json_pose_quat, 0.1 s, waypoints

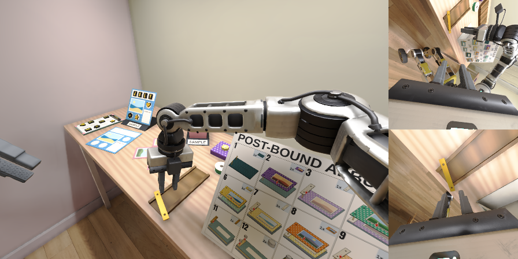R 457 35 907, -9 13 -99, 29 -95 -15, 27. L 380 276 1067, -4 -73 -68, -3 -68 74, 30. Base. Camera 130 -8 1275, 87 -8 -49, -9 -100 0
{"right": {"position": [0.457, 0.035, 0.907], "rotation": [0.069, -0.986, -0.149, 0.033], "gripper": 0.027}, "left": {"position": [0.380, 0.276, 1.067], "rotation": [0.401, 0.916, -0.019, -0.012], "gripper": 0.030}, "base": [0.000, 0.000, 0.000]}

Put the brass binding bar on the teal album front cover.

{"right": {"position": [0.469, 0.066, 0.850], "rotation": [-0.001, -0.982, -0.187, 0.000]}, "left": {"rotation": [0.400, 0.916, -0.017, -0.015]}}
